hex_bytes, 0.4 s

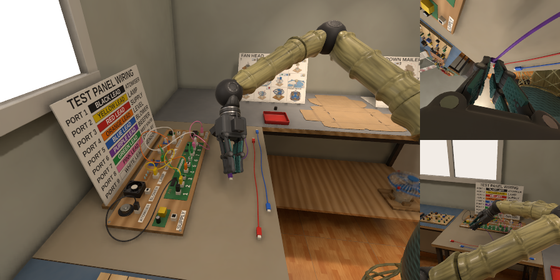R 66 371 472, 3 69 -72, 91 27 30, 11. Camera 462, 0 51 86, 100 0 0

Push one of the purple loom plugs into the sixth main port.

A1277363E616B613B7FFB
